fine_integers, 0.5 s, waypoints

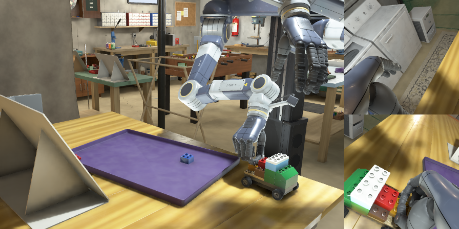R 309 250 1025, -4 22 -98, 99 16 0, 0, tips 18 40 106, 20 50 106, 6 43 71, -10 40 63, -21 40 57. L 405 401 1300, 15 -7 -99, -39 -92 1, 96, tips 15 12 123, 21 -106 124, 4 -106 125, -13 -107 122, -28 -104 102. Base. Camera 1008 854 1426, -54 -80 -27, -83 56 1
30938,25045,102483,-19263,-22548,-2109,0,1780,4005,10552,2020,5036,10610,648,4320,7060,-1000,4025,6286,-2145,3952,5652,40477,40077,129967,30321,-6167,2460,9600,1504,1199,12309,2109,-10568,12423,399,-10622,12529,-1253,-10686,12156,-2815,-10439,10221,0,0,0

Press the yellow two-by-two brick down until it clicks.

30875,24930,102771,-19323,-22590,-1814,0,1968,5595,9572,2210,3553,9732,653,4327,6549,-989,4125,5748,-2102,4077,5330,40614,40205,129883,30323,-6163,2462,9600,1504,1199,12309,2109,-10568,12423,399,-10622,12529,-1254,-10686,12156,-2815,-10439,10221,0,10,1
